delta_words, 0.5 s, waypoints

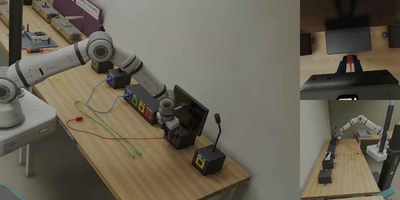R 285 973 1400, 26 95 18, 59 0 -81, 20. Base. Camera 1027, 10 49 86, 98 -20 0

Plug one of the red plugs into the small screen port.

R right 13 up 1 away 10 tipaway 0 close 10 B500500500
